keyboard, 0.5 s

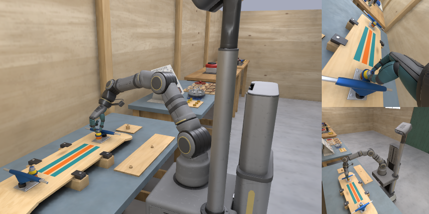R -294 447 1102, 0 100 0, -74 0 -67, 4, tips 12 27 104, 13 50 105, 6 36 61. Base. Camera 559, 0 29 96, 100 -1 0

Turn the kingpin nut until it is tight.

> d1 e52 x4 thumb 1 3 -1 index 1 -3 -1 middle 0 0 -4
